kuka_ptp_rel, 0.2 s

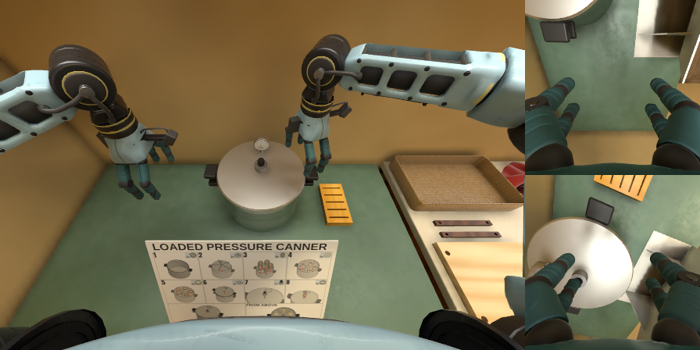R joints 109 34 -102 99 -75 86 43, 465 -105 321, 0 0 -100, -94 -35 0, 90, tips 19 -53 131, 19 53 131, -19 53 131, -19 -53 131. L joints 91 67 -77 123 -82 101 -124, 394 248 331, 0 0 -100, -100 0 0, 90, tips 19 53 131, 19 -53 131, -19 -53 131, -19 53 131. Torso joints 751. Base. Head 0 53. Camera 128 1 683, 60 0 -80, 0 -100 0

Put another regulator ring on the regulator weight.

END
